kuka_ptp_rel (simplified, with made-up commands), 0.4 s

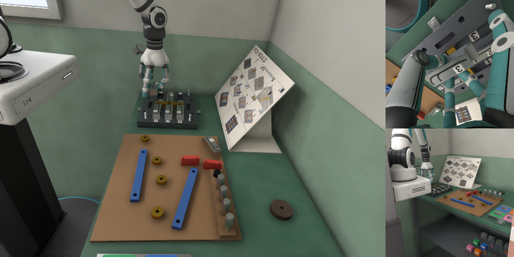R joints -43 25 116 0 40 38, 403 326 119, 0 0 -100, 99 10 0, 26, tips 0 -21 146, 89 -29 145, 12 17 146, -12 17 145, -89 -29 145. Torso joints 707. Base. Camera 601 -517 502, -3 83 -56, 99 9 8

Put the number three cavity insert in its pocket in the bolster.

PTP_REL {A1 -3.98, A2 9.15, A3 -8.63, A4 -0.23, A5 -0.62, A6 3.16}
GRIP(11.1)
SET_ring({ring_x -1.2, ring_y -0.4, ring_z 0.8})
